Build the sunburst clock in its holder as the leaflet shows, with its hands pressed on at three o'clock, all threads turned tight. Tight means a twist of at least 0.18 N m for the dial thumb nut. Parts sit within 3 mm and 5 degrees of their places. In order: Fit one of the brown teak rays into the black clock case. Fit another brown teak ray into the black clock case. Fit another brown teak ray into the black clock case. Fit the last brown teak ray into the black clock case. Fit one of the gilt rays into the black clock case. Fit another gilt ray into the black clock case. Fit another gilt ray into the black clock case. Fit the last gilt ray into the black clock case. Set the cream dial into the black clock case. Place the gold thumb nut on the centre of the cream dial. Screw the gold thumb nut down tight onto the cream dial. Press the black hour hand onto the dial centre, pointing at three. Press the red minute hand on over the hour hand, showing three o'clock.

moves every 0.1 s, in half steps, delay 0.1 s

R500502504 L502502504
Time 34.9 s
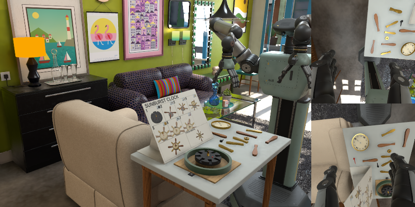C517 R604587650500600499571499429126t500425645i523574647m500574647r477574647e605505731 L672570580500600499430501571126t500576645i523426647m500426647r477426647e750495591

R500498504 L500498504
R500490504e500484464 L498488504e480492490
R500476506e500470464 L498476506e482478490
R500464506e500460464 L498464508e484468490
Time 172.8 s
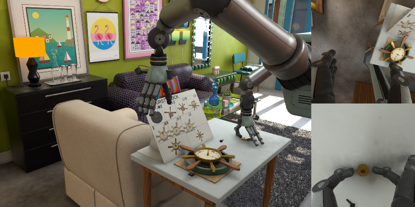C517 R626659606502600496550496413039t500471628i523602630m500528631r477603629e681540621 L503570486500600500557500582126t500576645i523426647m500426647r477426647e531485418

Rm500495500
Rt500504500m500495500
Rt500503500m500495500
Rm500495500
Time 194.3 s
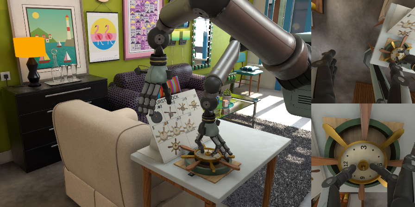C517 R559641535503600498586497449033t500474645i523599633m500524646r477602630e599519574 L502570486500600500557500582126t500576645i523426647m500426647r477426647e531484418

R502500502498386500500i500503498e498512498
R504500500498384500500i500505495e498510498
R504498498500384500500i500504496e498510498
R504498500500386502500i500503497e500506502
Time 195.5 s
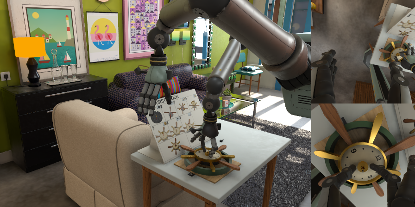C517 R559641535499600503454497589033t500474645i523602629m500524646r477602630e598517571 L502570486500600500557500582126t500576645i523426647m500426647r477426647e531484418

hold
hold
R502498500500508502500t500503500m500498500e502514510
R500498500500516502500t500505500m500496500e504528518
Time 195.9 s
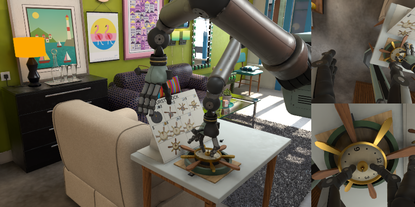C517 R559641535499600502445498583033t500474645i523602629m500524646r477602630e598516571 L502570486500600500557500582126t500576645i523426647m500426647r477426647e531484419

R500500502500522500500
R502500502500528500500t500505500m500496500
R502498502502542500500t500502500m500499500
R502498502502560500500t500505498i500497503m500495498r500497502
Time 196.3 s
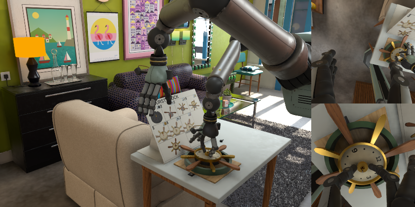C517 R559642535499600502459498591026t500476645i523602629m500520646r477602630e599520574 L502570486500600500557500582126t500576645i523426647m500426647r477426647e531484418

R502498502500582500500t500508497i500494505m500490496r500494505
R502498500500602500500r500494505
R502500500500610500500t500508498i500494505m500489497r500494505
R504500500502608500500i500494505r500494505
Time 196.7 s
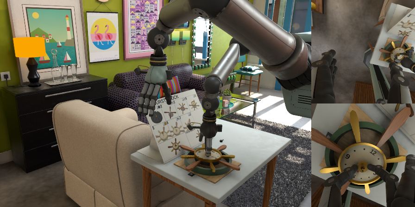C517 R559641535501600503518497598021t500479644i523598633m500517645r477598633e600526577 L502571486500600500557500582126t500576645i523426647m500426647r477426647e531484418

R502500498502610500500i500493505r500493505e504530506
R502500498500610500500t500505499i500493505m500491498r500493504
R502500496500610502500t500502500m500495499r500496503
R502500496500610502500i500497502m500493498r500497502
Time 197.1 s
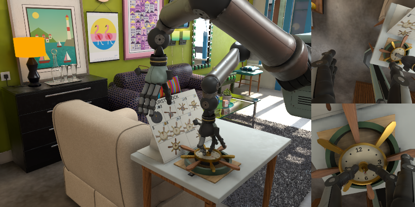C517 R559641536503600502585497552020t500481644i523591638m500518646r477590639e602533580 L503571486500600500557500582126t500576645i523426647m500426647r477426647e531485418

R502500496500610500500i500499500r500498501
R500500496500610500500i500501499r500502498e508526506
R500500496500612500500i500501499r500502498e504508504
R498500496500610502500i500499500r500501499e500498502
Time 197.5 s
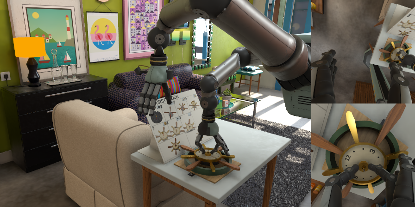C517 R559641536504600499596496472021t500481644i523588640m500519646r477587641e605540583 L503570486500600500557500582126t500576645i523426647m500426647r477426647e531485418

R498502498502610502500i500499500
R500502500500610502500e504506506
R500502500500612500500t500501499i500501500
R500500500500610500500e504508504
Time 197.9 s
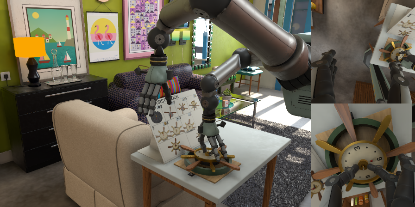C517 R559641535502600497543497410019t500481644i523588640m500517645r477588639e606541584 L502570486500600500557500582126t500576645i523426647m500426647r477426647e531485418

R500502500500612500500t500502499m500495499e504506504
R500502500502610502500m500497499e502502502
R502502500502612502500e502502502
R502502500500612500500e500500500
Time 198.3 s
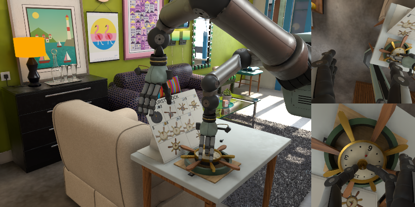C517 R559641535499600497462497407018t500480644i523589640m500516645r477588639e607542585 L502570486500600500557500582126t500576645i523426647m500426647r477426647e531485418

R500502500500612500500m500498500e498504496
R500500498500610500500t500504499e496498494
R502500496500608502500e496502494
R502502496500602502500m500499500
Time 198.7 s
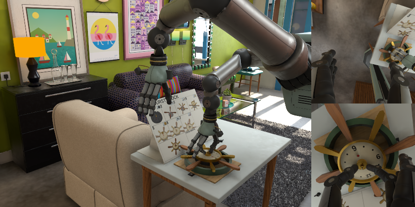C517 R559641536498600499406498467019t500479644i523589640m500515644r477588639e607542585 L502570486500600500557500582126t500576645i523426647m500426647r477426647e531484419

R500502496500564502500
hold
hold
hold
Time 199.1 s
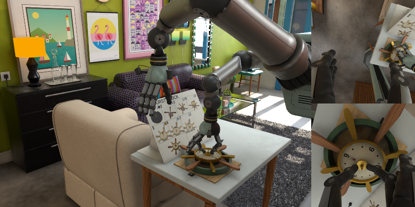C517 R559641536497600501401497516018t500479644i523589640m500515645r477588639e607544585 L503570486500600500557500582126t500576645i523426647m500426647r477426647e531484418

R498502496500492500500t500502499
R498500496500482500500t500501500m500499500
R498500498498468502500t500499500m500501500
R500502498498452502500
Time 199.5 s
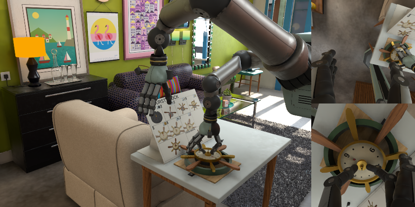C517 R559641535498600501401498510019t500478644i523589640m500515645r477588639e607544585 L502570486500600500557500582126t500576645i523426647m500426647r477426647e531484418

R500502498500424502500t500499500m500502500e494476496
R502500500500396502500m500502500
R502500500498384500500t500498500m500504500
R500500500498384500500m500503500e488468490
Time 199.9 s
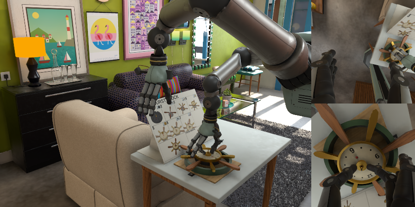C517 R559641535497600499410497457023t500475645i523589640m500516645r477588639e606539585 L502570486500600500557500582126t500576645i523426647m500426647r477426647e531484418

R502498500500384500500
R504498500500382500500i500501499m500502500r500501499e486460482 Le498502504
R504498500498386500500i500506496m500503501r500506496
R502498500498386502500i500510493m500504501r500510493
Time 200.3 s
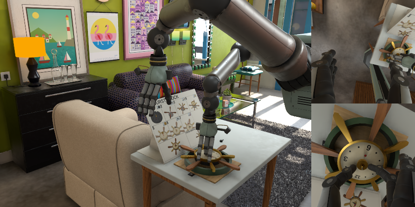C517 R559642535500600497475497403027t500474645i523589640m500519645r477588639e603532582 L502570486500600500557500582126t500576645i523426647m500426647r477426647e531485418

R502498500500388502500i500510493e486464474
R504498500500386500500i500507494m500503501r500508494
R504498502500386500500i500505496r500506496
R502498502498386500500i500503497e490478476
